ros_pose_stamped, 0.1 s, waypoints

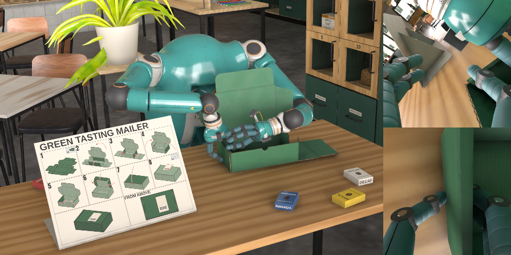R 436 -100 804, -14 27 -95, 21 95 24, 5, tips 0 -8 145, 12 15 146, -12 14 145. L 527 -116 896, -18 -96 -22, -62 28 -73, 61, tips 0 37 145, 12 -41 147, -12 -40 147. Base. Camera 2121 -964 1608, -86 38 -34, 42 90 -5
right_pose: {position: {x: 0.4360, y: -0.0998, z: 0.8041}, orientation: {x: -0.097, y: -0.983, z: -0.130, w: 0.084}}
right_gripper: {position: 0.0054}
right_thumb: {thumb_x: 0.0000, thumb_y: -0.0078, thumb_z: 0.1451}
right_index: {index_x: 0.0115, index_y: 0.0150, index_z: 0.1463}
right_middle: {middle_x: -0.0115, middle_y: 0.0142, middle_z: 0.1453}
left_pose: {position: {x: 0.5271, y: -0.1161, z: 0.8965}, orientation: {x: 0.210, y: -0.752, z: 0.561, w: 0.275}}
left_gripper: {position: 0.0608}
left_thumb: {thumb_x: 0.0000, thumb_y: 0.0373, thumb_z: 0.1448}
left_index: {index_x: 0.0115, index_y: -0.0409, index_z: 0.1467}
left_middle: {middle_x: -0.0115, middle_y: -0.0404, middle_z: 0.1468}
base: {forward: 0.0000, left: 0.0000, turn_left: 0.000}

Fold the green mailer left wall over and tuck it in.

right_pose: {position: {x: 0.4370, y: -0.1000, z: 0.8051}, orientation: {x: -0.095, y: -0.983, z: -0.135, w: 0.083}}
right_gripper: {position: 0.0005}
right_thumb: {thumb_x: 0.0000, thumb_y: -0.0008, thumb_z: 0.1421}
right_index: {index_x: 0.0115, index_y: 0.0109, index_z: 0.1453}
right_middle: {middle_x: -0.0115, middle_y: 0.0072, middle_z: 0.1424}
left_pose: {position: {x: 0.5271, y: -0.1161, z: 0.8743}, orientation: {x: 0.206, y: -0.760, z: 0.557, w: 0.265}}
left_gripper: {position: 0.0981}
left_thumb: {thumb_x: 0.0000, thumb_y: 0.0747, thumb_z: 0.1401}
left_index: {index_x: 0.0115, index_y: -0.0404, index_z: 0.1465}
left_middle: {middle_x: -0.0115, middle_y: -0.0403, middle_z: 0.1462}
base: {forward: -0.0003, left: -0.0003, turn_left: 0.000}
